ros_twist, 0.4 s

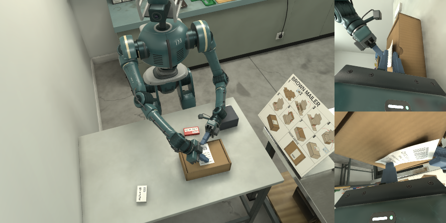R 668 40 96, 25 62 -75, -93 36 -1, 0. L 569 56 98, 68 -71 -18, -12 13 -98, 13. Base. Camera 1304 -228 1284, -64 10 -76, 24 97 -8

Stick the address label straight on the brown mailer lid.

right_twist: {linear: {x: -0.047, y: 0.002, z: 0.042}, angular: {x: 0.00, y: 0.00, z: 0.00}}
right_gripper: {position: 0.002}
left_twist: {linear: {x: -0.090, y: 0.156, z: 0.067}, angular: {x: 0.00, y: 0.00, z: 0.00}}
left_gripper: {position: 0.013}
cmd_vel: {linear: {x: 0.000, y: 0.000}, angular: {z: 0.000}}
